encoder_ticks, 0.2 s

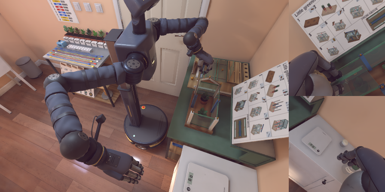R joints 76 144 -74 105 127 -65 -42, 161 -622 357, 0 0 -100, 100 0 0, 96, tips 15 -12 123, 21 106 124, 4 106 125, -13 107 122, -28 104 102. L joints 87 22 -78 127 52 -101 93, 436 -9 317, 6 -7 -100, -99 10 -7, 0, tips 14 -40 124, 23 -52 125, 5 -53 125, -10 -43 56, -22 -41 51. Torso joints 776. Base. Camera 299 -697 913, -22 57 -79, 96 27 -8
2907,3691,1208,3242,3492,1305,1573,96,15,-12,123,21,106,124,4,106,125,-13,107,122,-28,104,102,3036,2299,1166,3498,2645,893,3102,0,14,-40,124,23,-52,125,5,-53,125,-10,-43,56,-22,-41,51,776,0,0,2048

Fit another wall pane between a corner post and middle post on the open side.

2908,3691,1207,3242,3492,1305,1572,96,15,-12,123,21,106,124,4,106,125,-13,107,122,-28,104,102,3021,2298,1152,3499,2624,901,3106,0,17,-57,116,21,-42,121,5,-45,121,-11,-42,56,-21,-41,52,776,0,0,2048
